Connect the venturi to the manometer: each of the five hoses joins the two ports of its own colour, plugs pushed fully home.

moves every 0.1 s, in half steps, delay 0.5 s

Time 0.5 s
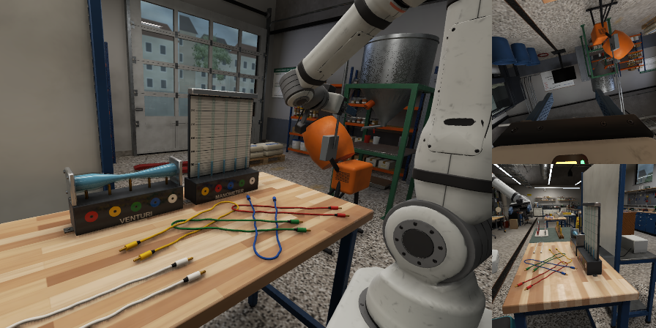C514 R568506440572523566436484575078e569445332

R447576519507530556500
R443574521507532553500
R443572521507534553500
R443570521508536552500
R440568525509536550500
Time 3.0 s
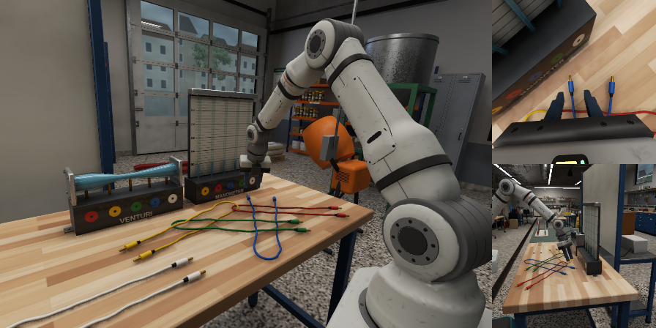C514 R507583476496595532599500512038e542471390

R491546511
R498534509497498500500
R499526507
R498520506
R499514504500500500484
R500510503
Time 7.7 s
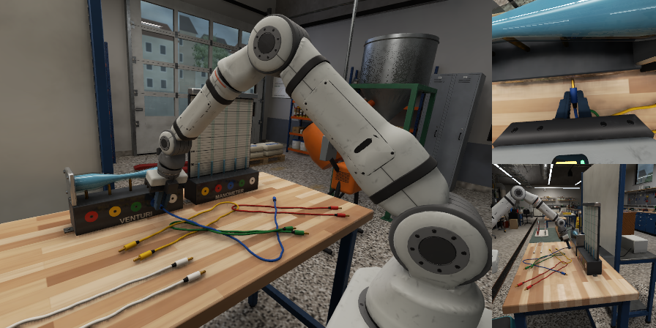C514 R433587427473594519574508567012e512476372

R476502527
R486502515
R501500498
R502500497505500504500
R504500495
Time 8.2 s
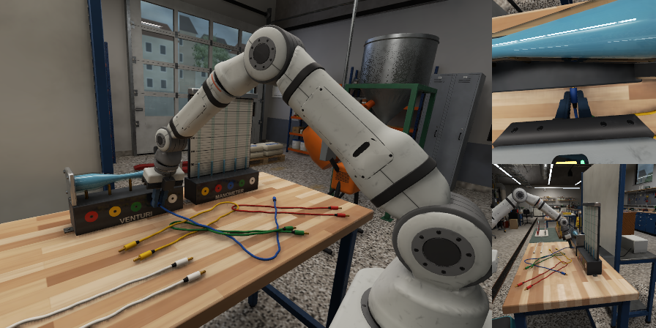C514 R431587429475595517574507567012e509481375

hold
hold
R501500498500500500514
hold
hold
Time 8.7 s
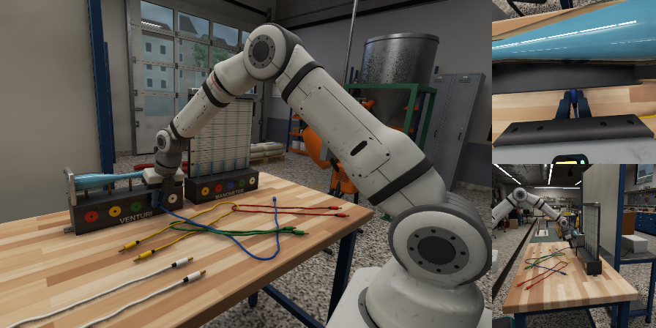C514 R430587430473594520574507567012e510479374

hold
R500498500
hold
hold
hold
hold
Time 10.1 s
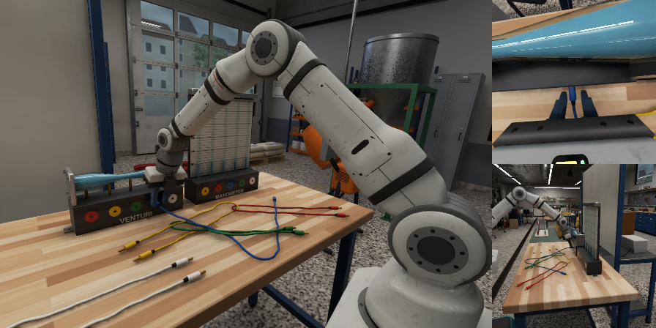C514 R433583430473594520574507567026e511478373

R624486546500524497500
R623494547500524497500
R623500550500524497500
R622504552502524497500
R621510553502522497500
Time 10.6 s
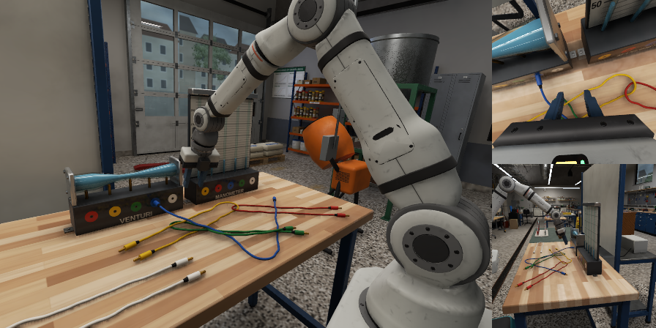C514 R461570437477594525586508551038e529463369

R620514558501524496500
R619520559501524496500
R613528563501526496500
R609534565501528496500
R595542566502530494500
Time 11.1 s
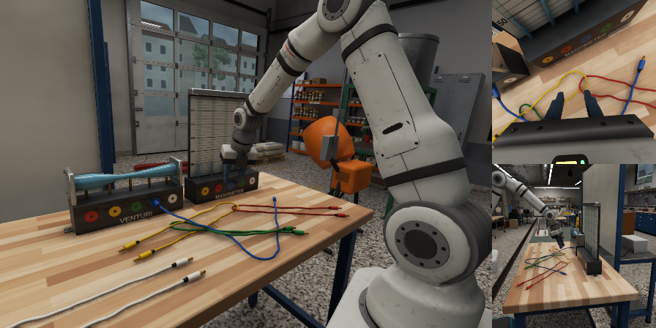C514 R492570450484594529595506532038e542458370

R581548563501528493500
R554548552499522494500
R529540541500512497500
R510524523501506498500
hold
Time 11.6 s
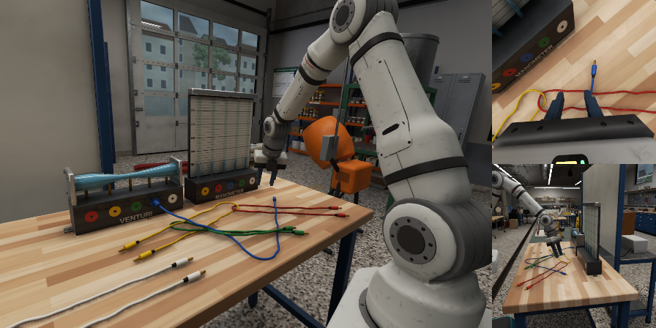C514 R521576465494594532599503510038e551460379

hold
hold
hold
R502526507494504501500
R503550515490506500500
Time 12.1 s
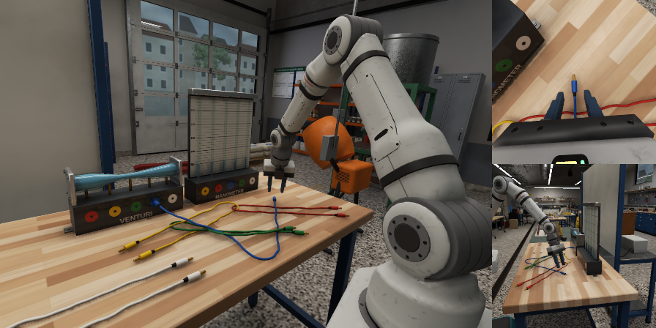C514 R531586476501595532600500496038e552468390

R504560518
R500544513497502500484
R501526506
R501516506
hold
hold
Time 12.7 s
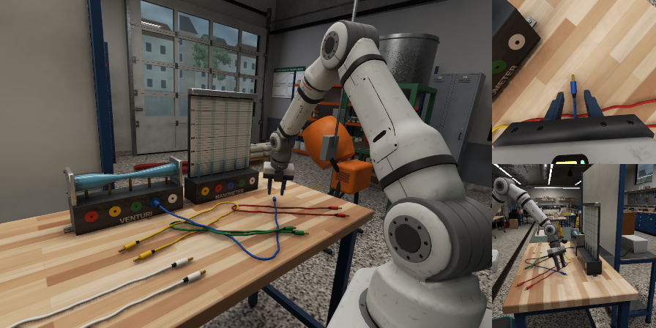C514 R531590477502596529600500494038e551471394

R499504502500500500478
hold
hold
hold
hold
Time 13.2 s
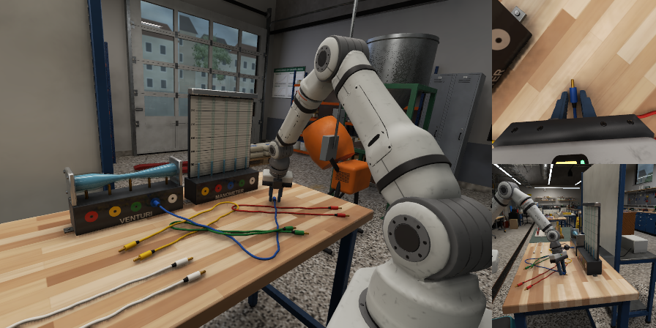C514 R531597479502596528600500493022e550476399

hold
R491470498500492500500
R482436494502482501500
R463410486504466501500
R443412476503454500500
R421432471504446498500
R408454469504444498500
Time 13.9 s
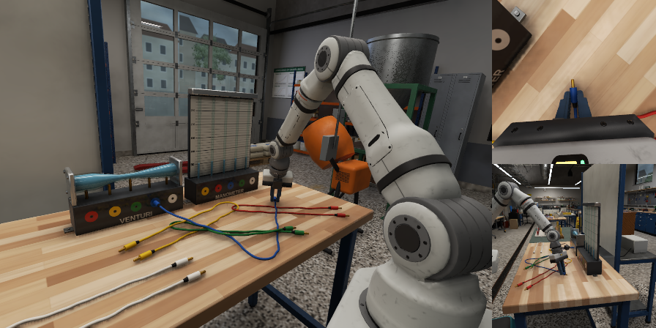C514 R531597479502596528600500493012e550476399

R404484474505444496500
R409506483506448495500
R428526492505456494500
R447534499504464495500
R464536507504476498500
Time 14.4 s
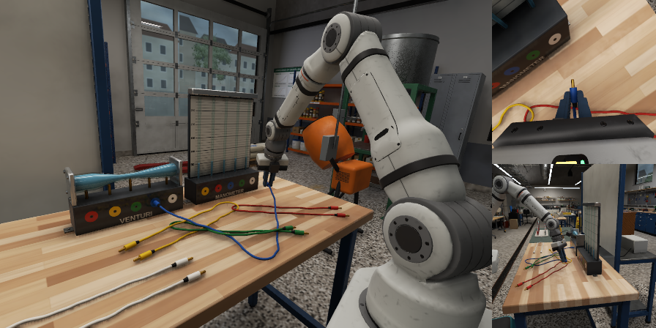C514 R520579475493595530597499524012e550467388

R476534512503486500500
R488522509
hold
hold
hold
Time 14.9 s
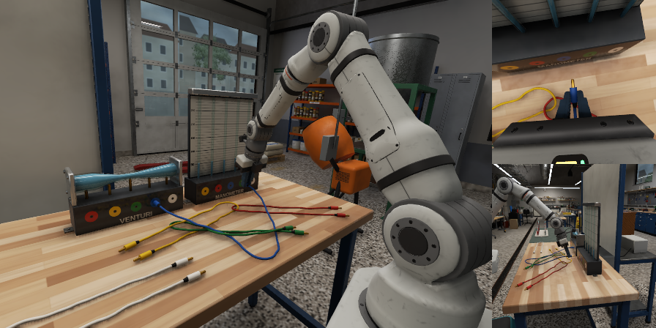C514 R500581471485594529579493561012e542469388

hold
R491504511501498498500
R483508522
R478508526
R480504522
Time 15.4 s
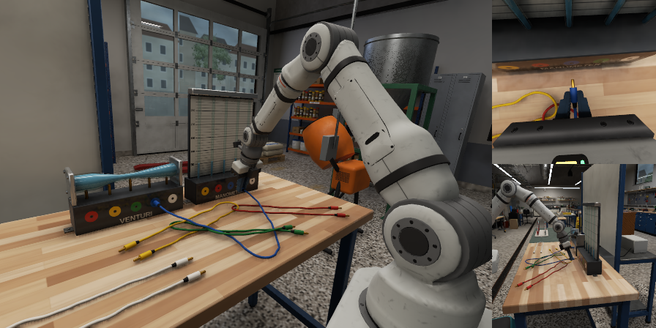C514 R496586472483594529575493566012e540472391

R482500519
R481500521
R479500524
R479498524
R476500527
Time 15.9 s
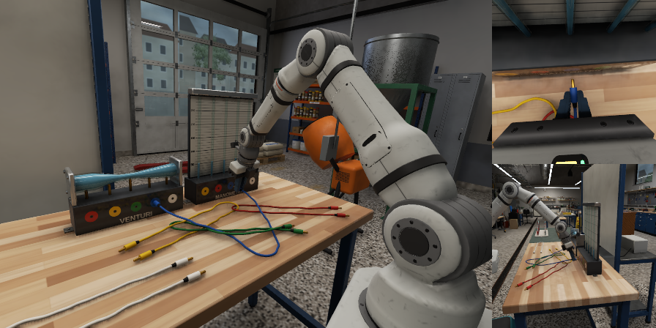C514 R494587476484594530574492567012e538475393

R474500530
R475500529
R481500521
R491500511
R500500500
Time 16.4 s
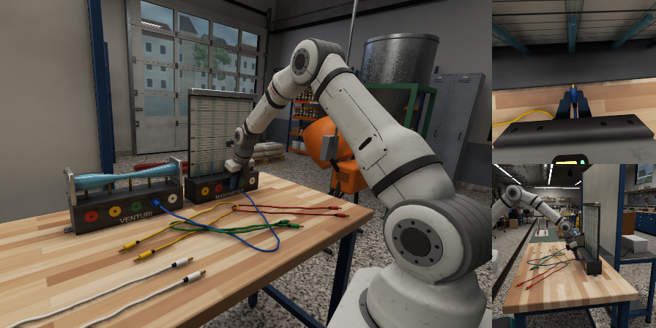C514 R489587481485594529574492566012e535479396

R502498497
R502498497
hold
hold
R501498498500500500514
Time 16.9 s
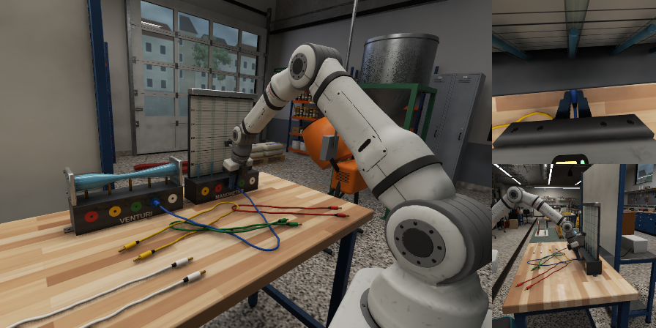C514 R489587482486595527574492567012e535481397

R500498500
hold
hold
hold
R497466478500498500512
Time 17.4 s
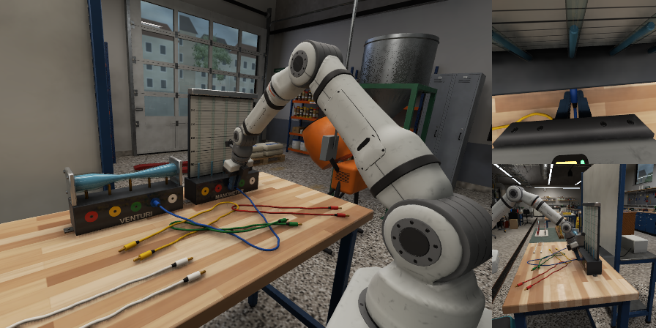C514 R489587482484594530574492566012e535480396

R493436454500494500500
R481426437502476497500
R471446429503458492500
R455462422505446491500
R444466406505440494500
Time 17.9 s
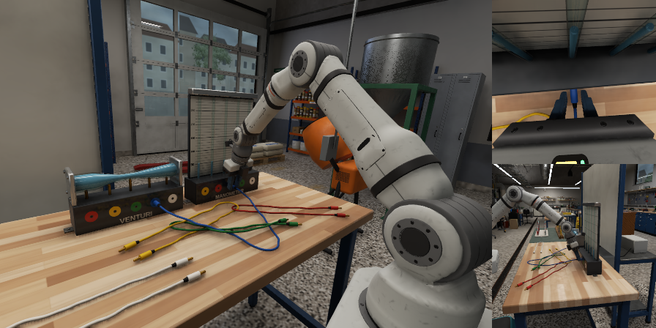C514 R488587482484594530574492566031e535480396

R433472394504438495500
R428482391502438497500
R424492390500440497500
R424498390498442499500
R424504390497444500500
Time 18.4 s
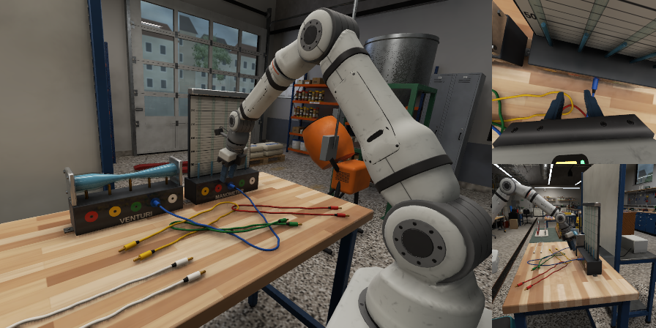C514 R481573464480594527550486585038e537468384

R421510390496442502500
R421514390494442501500
R422520391493440499500
R425528394490440500500
R430532398488438499500
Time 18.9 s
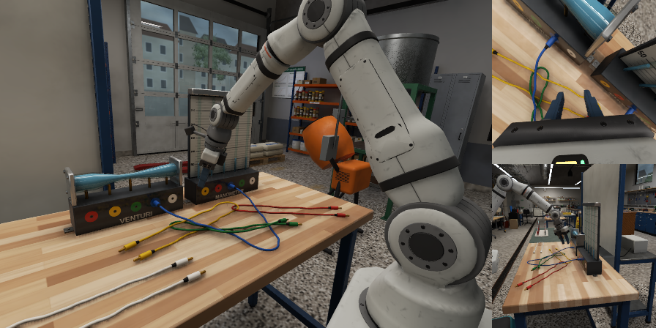C514 R463569436471594515500484599038e534462372

R439536409488440496500
R449536422489444494500
R464534442489454494500
R475528458492464494500
R481528470495478496500
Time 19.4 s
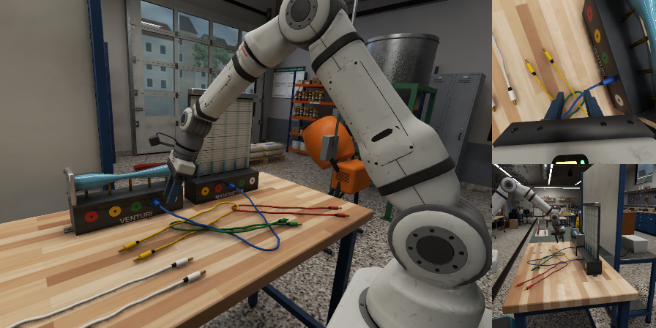C514 R444574409469595493451490586038e524465367

R482528474498488499500
R489520484
R496506495500498500500
hold
hold
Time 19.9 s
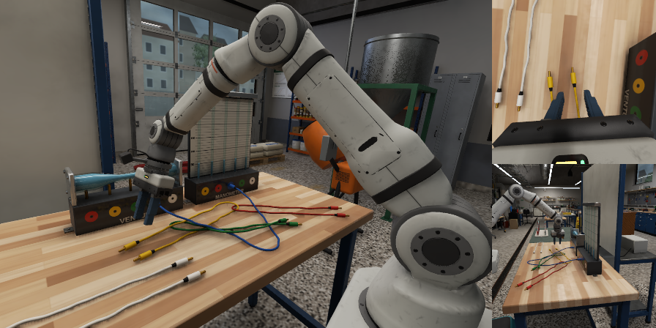C514 R433583392480595474420499560038e511474367

hold
R492522494
R487544487
R485552486
R490540490
R496524492
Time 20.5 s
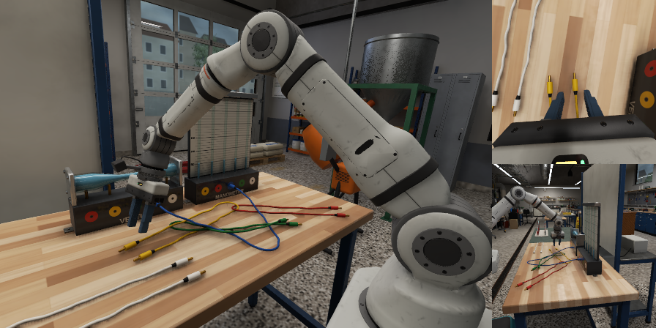C514 R431586390482595473417500556038e508477367

R496514495500500500484
R498510496
R498510499
hold
R500504500
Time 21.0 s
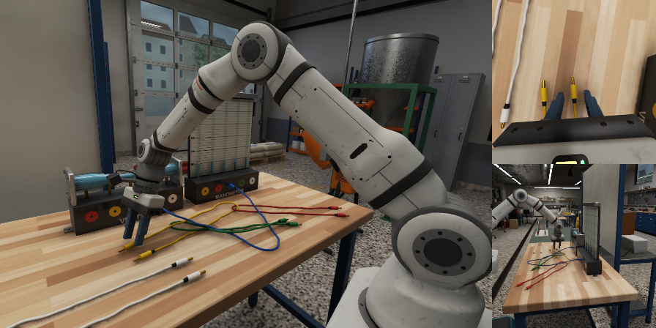C514 R429595387482595473417500556038e504481368

R500504500500500500478
hold
hold
hold
hold
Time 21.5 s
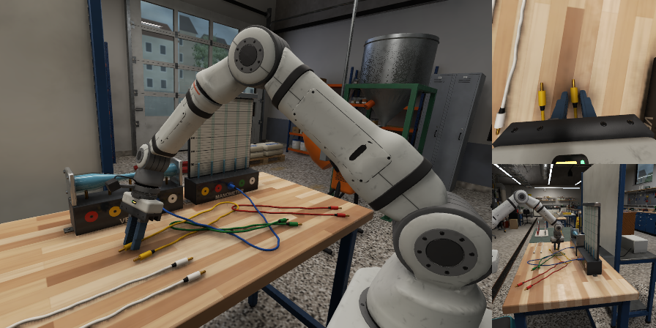C514 R429597386482595473417500556022e502483368

hold
R501474506500506503500
R506442512502514504500
R516420522504530505500
R525422532506546505500
R537432547509554505500
R546438558509556505500
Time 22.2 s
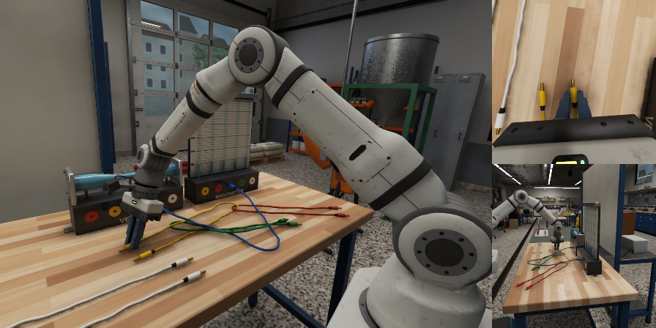C514 R429597386482595473418500557012e503483368

R557448570508558503500
R562456576507560501500
R570466582506560499500
R574474588506558499500
R576486592503558500500
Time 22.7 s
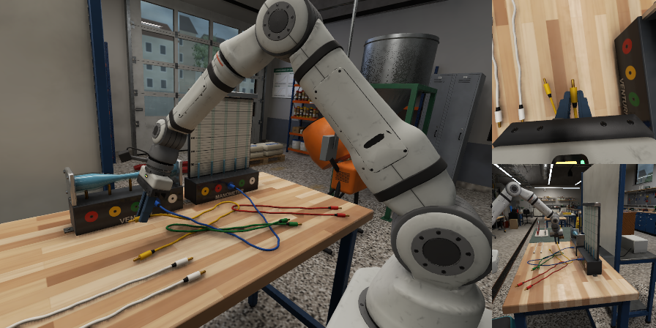C514 R433581393472595484437494578012e514470364

R574494593501560498500
R572504594498560499500
R569512594497560500500
R562522589496558502500
R553530585498558503500
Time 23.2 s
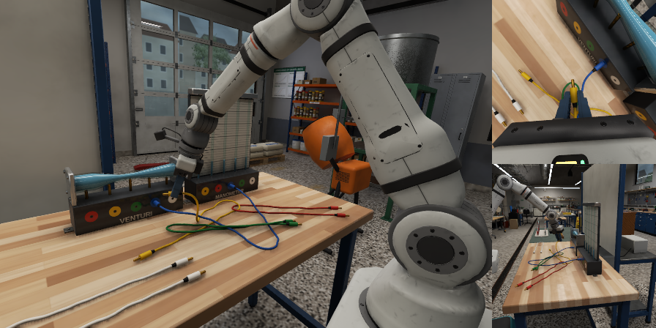C514 R451570415468594508489488599012e528461363

R541538575496556505500
R529542563495552506500
R518540549495544506500
R509536535496534505500
R500536526498522503500
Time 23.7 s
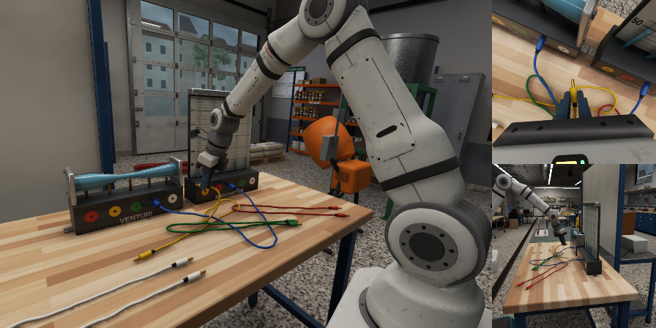C514 R468573439474595520540491591012e534461370

R494536521499512502500
R495526514
hold
R500500500
hold
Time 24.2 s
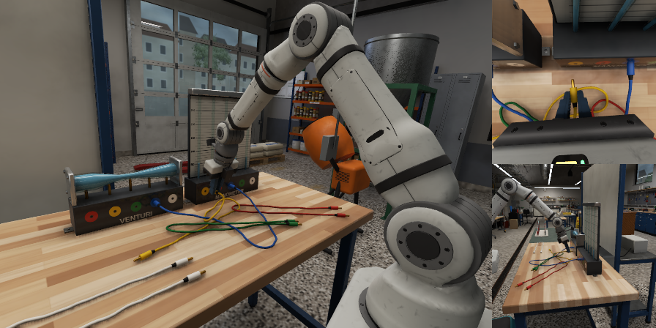C514 R474582452479594525572497569012e532468380

hold
R491500511
R481500521
R476500527
R479500524
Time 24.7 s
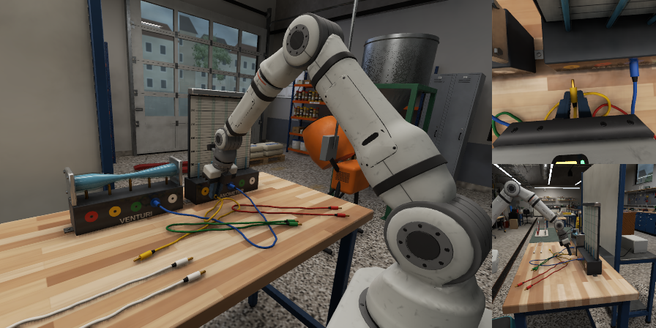C514 R473587454480594526574498567012e529472383

R479498524
R478500526
R475502529
R474502530
R474502530
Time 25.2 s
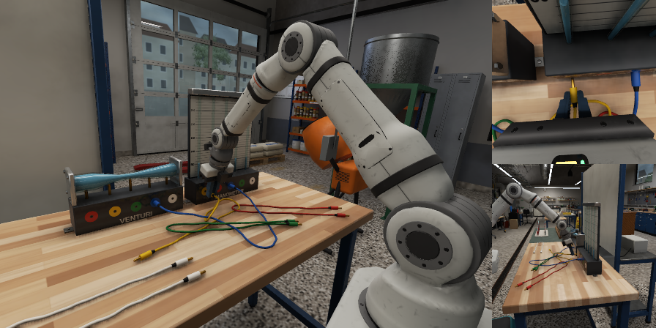C514 R469587458480595525574498567012e527474385

R476502527
R489500511
R501500498
R504500495
hold
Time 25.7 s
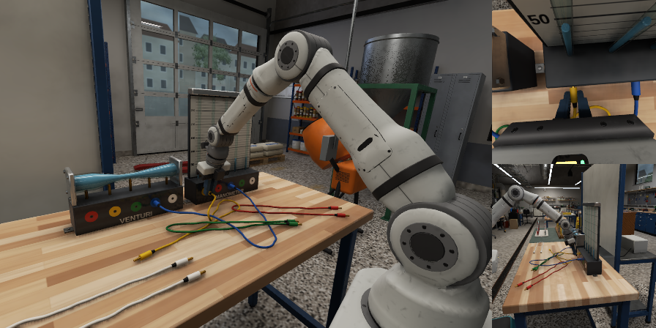C514 R467587461482596523574498567013e525478388

hold
R501498498500500500514
R500498500
hold
hold
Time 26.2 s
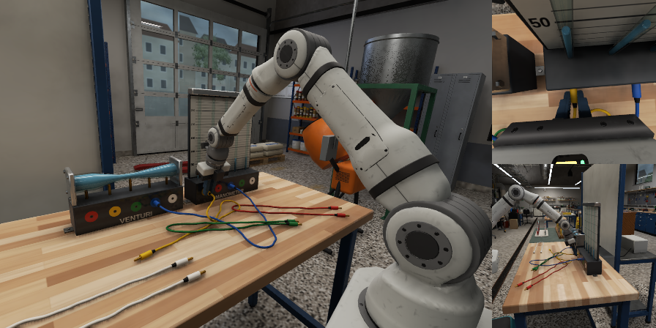C514 R466587462480594526574498567012e526477387

hold
hold
R505468481500500500512
R508436461500496500500
R505426445502478497500
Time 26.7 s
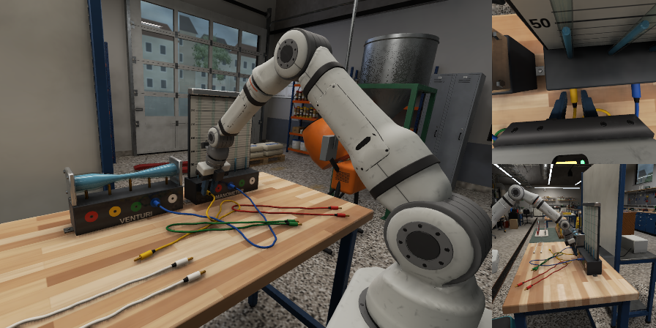C514 R466587462480594526574498567026e526477387

R499446443505460494500
R491464437506448492500
R486468423506444492500
R480472411505442494500
R477482406504440495500
R472492402504440498500
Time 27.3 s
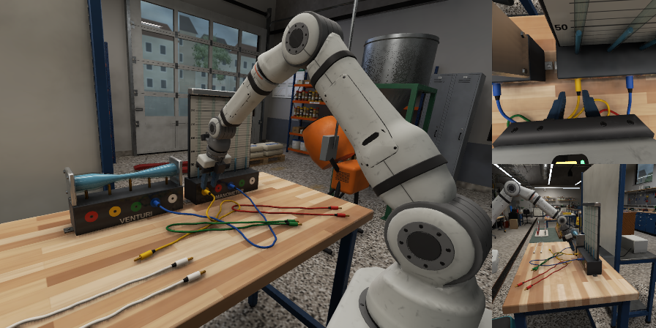C514 R467577455479594526570497571036e529470381

R470496398503440500500
R467504396500440500500
R466510397497440500500
R465518399496440499500
R465520402494440501500
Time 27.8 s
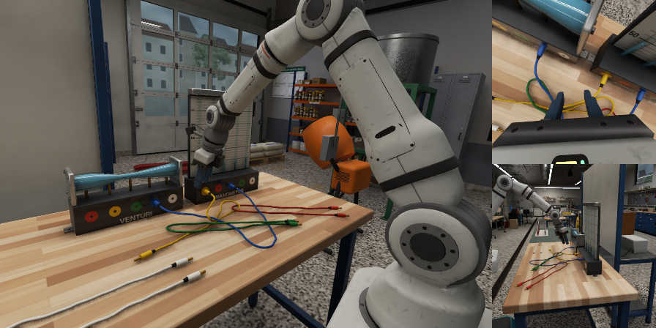C514 R463570436473595519529489595038e533462369

R467528406493440499500
R469532413491442498500
R472536422490444497500
R475536435491448495500
R481532452492456497500
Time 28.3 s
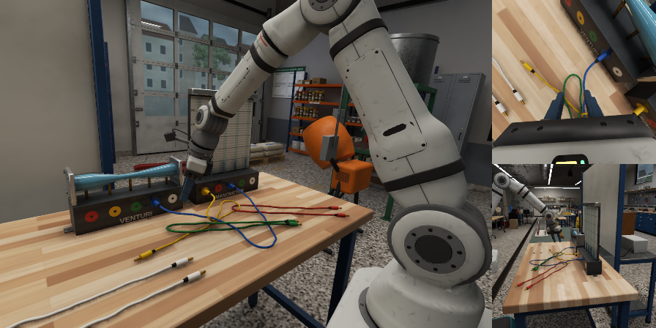C514 R455571410467594503477489597038e532459361

R485526463494466495500
R486526472495478496500
R487528475
R491520485500496500500
hold
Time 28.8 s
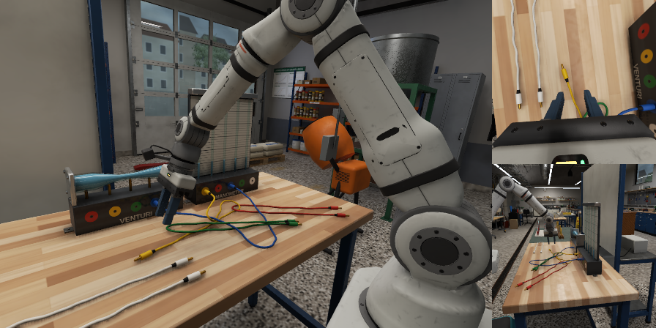C514 R447579389473594481433496574038e523463361

hold
hold
hold
R495524494
R490550487500498500500
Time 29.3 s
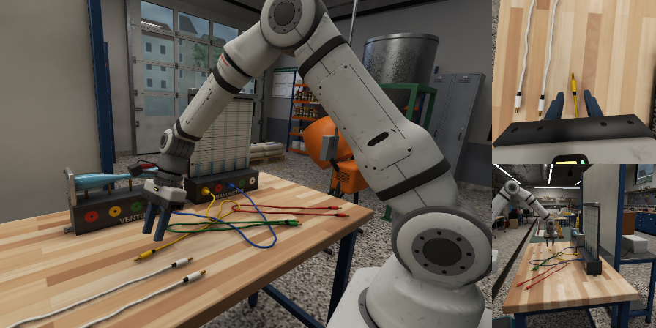C514 R444586381480594474421500561038e516468362

R489558484
R491542488500498500484
R496524492
R496516495
hold
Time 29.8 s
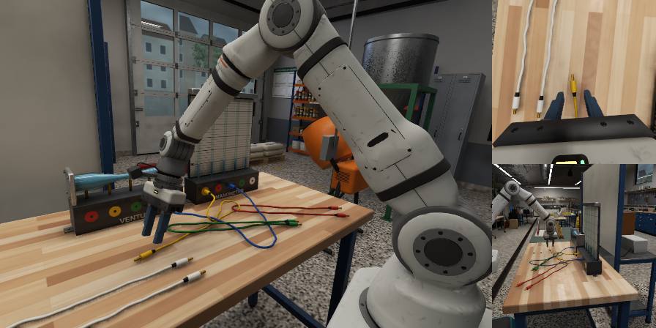C514 R444589381480594474421500561038e515469362

hold
R497504500500500500477
hold
hold
hold
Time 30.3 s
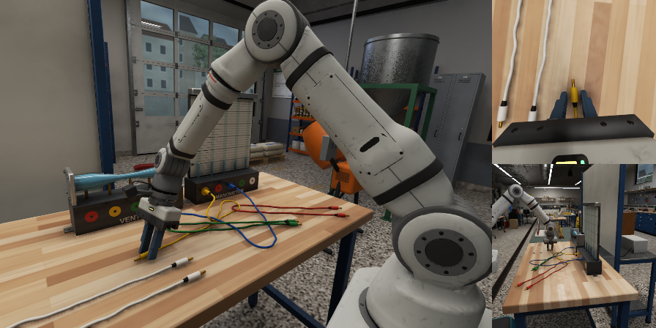C514 R442597378480594473420500560023e510473363

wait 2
R496478502500510503500
R492454507502522504500
R486438512504538505500
R482440516505552504500
R477448520505560504500
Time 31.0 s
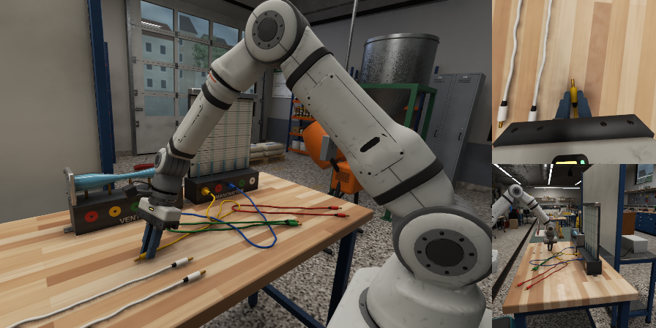C514 R442597378480594473420500560012e510474363

R473454522503562502500
R469462527502562501500
R467470530502562501500
R465478531499562502500
R463482532496562502500
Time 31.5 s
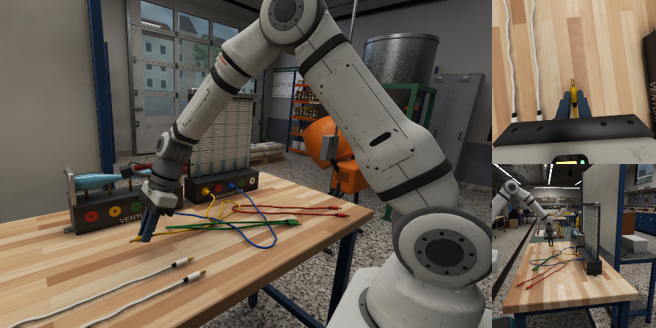C514 R439586381471594483441496581012e515467360

R461490533494564501500
R463498535493564502500
R463504535492562504500
R464512533491562505500
R465520531488560506500
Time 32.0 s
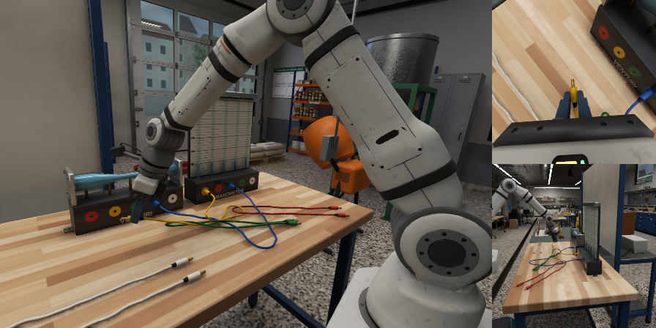C514 R431577388466594502491495600012e517464356

R468524528487558507500
R474524523487550507500
R481524518489542507500
R485526516494528505500
R486528515495516504500
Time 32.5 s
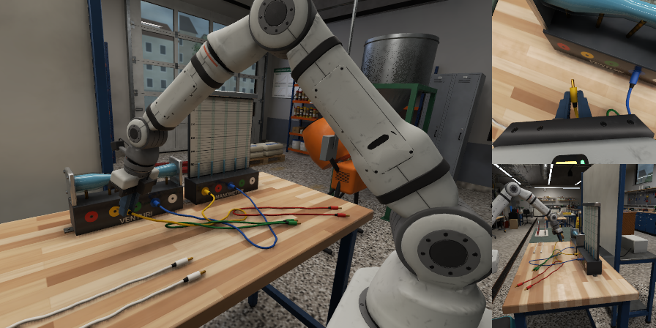C514 R421578397468594513544502590012e511470357

R491520508496508502500
hold
hold
hold
hold
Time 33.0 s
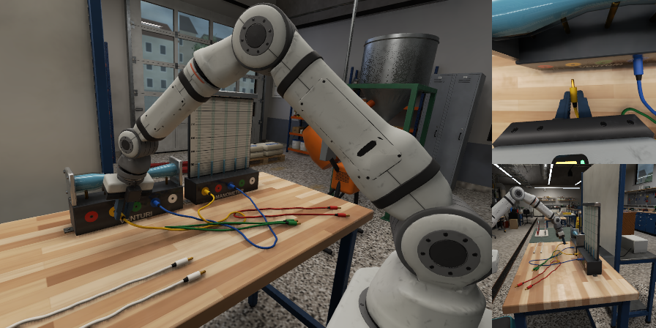C514 R415585402469594516572512568012e504477360

R490498513
R480498522
R476500527500502500500
R479500524
R479498524
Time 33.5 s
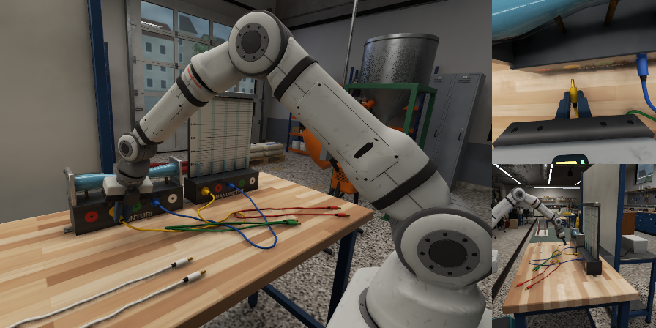C514 R415587403468594516574514566012e503479361

R478498526
R476498527
R475500529
R476500527
R481500521
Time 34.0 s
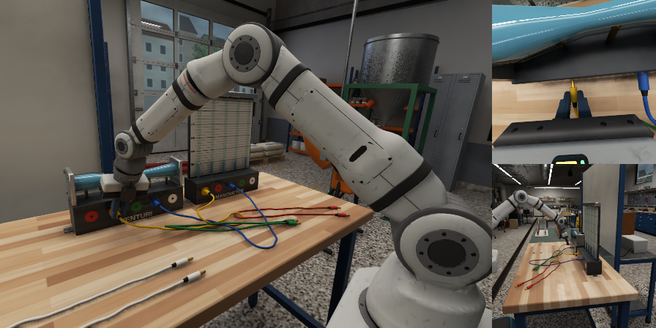C514 R410587408469594516574514566012e501483364

R491500511
R501500498
R502500497
hold
R502498497502500501500
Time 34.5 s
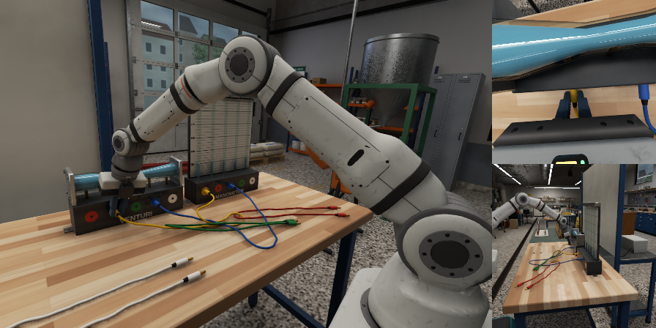C514 R408587410471595514574513566012e498487366

hold
hold
R501498498500500500514
R500498500
hold
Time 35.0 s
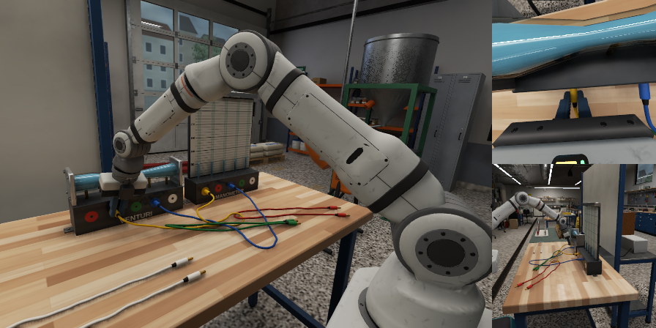C514 R408587410469594516574514566012e499485365

hold
hold
R530470501500500500512
R559444503500502500500
R582434508498518503500
R593452514495536504500
